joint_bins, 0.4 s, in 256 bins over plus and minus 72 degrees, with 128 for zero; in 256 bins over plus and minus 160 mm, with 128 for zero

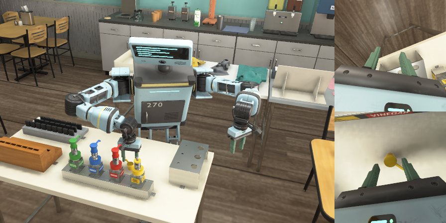R joints 119 48 -103 116 88 -80 85, 446 -211 58, 1 0 -100, -29 -96 0, 56. L joints 128 37 -94 70 -81 98 -120, 605 290 212, 0 0 -100, 45 -89 0, 48. Torso joints 426. Base. Camera 1702 -206 1049, -86 13 -49, 13 99 3

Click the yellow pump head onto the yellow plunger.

125 128 127 127 125 130 129 131 128 128 128 128 128 128 128 111 128 128 128 128
